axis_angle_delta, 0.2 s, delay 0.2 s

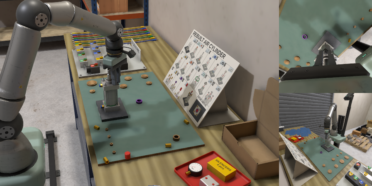R 470 222 1031, 0 0 -100, -71 -70 0, 16. Base. Camera 244 -1004 1667, 23 84 -49, 96 -26 -1

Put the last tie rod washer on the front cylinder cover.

gripper: 3.1
